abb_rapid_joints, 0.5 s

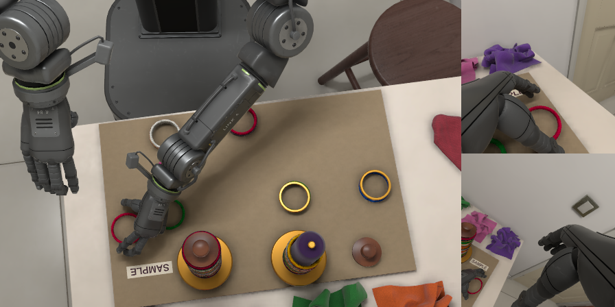R joints 132 28 -115 96 -88 67 -113, 563 -82 468, 0 0 -100, 100 0 0, 81, tips 13 -10 103, 18 89 104, 3 90 105, -11 90 102, -24 88 86. L joints 40 8 -62 58 26 -23 66, 600 -71 34, 6 -63 -78, -100 -1 -6, 81, tips 12 9 104, 20 -85 106, 5 -87 106, -8 -34 56, -18 -33 50. Torso joints 798. Camera 802 122 1370, -25 1 -97, 2 100 1
T_ROB_R: MoveAbsJ [131.9,27.7,-115.0,96.4,-88.1,67.0,-112.7], vmax, fine, tool0;
T_ROB_R: g_MoveTo 80.6;
T_ROB_R: Set_thumb [12.5,-10.3,103.3];
T_ROB_R: Set_index [17.8,89.0,104.3];
T_ROB_R: Set_middle [3.3,89.6,105.3];
T_ROB_R: Set_ring [-10.6,89.9,102.2];
T_ROB_R: Set_little [-23.7,87.8,85.8];
T_ROB_L: MoveAbsJ [39.5,7.8,-62.2,57.8,25.6,-22.5,66.3], vmax, fine, tool0;
T_ROB_L: g_MoveTo 80.6;
T_ROB_L: Set_thumb [12.5,8.7,103.7];
T_ROB_L: Set_index [20.1,-85.3,105.6];
T_ROB_L: Set_middle [5.0,-87.1,105.6];
T_ROB_L: Set_ring [-8.0,-33.9,55.7];
T_ROB_L: Set_little [-18.3,-33.0,50.0];
Set_torso [798.0];

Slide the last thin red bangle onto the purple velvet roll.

T_ROB_L: MoveAbsJ [39.8,6.9,-62.3,55.6,25.8,-21.4,66.0], vmax, fine, tool0;
T_ROB_L: g_MoveTo 79.3;
T_ROB_L: Set_thumb [12.5,4.6,104.2];
T_ROB_L: Set_index [20.1,-84.5,105.4];
T_ROB_L: Set_middle [5.0,-84.5,105.6];
T_ROB_L: Set_ring [-8.0,-33.9,55.8];
T_ROB_L: Set_little [-18.2,-33.0,50.1];
